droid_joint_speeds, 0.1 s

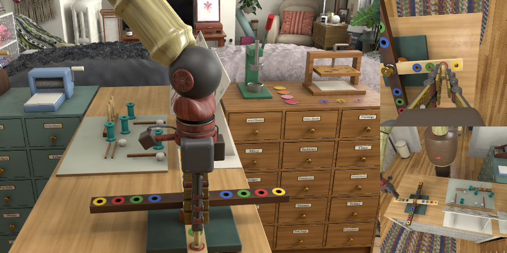R joints 26 58 23 56 6 44 -31, 690 -300 136, 1 7 -100, 2 -100 -7, 8. Torso joints 429. Base. Camera 659 -956 574, 3 93 -37, 100 -4 -1

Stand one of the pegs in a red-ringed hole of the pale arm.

[0.00, -0.03, -0.03, 0.00, -0.01, 0.06, 0.01, 1.00, 0.000, 0.000, 0.000, 0.00]
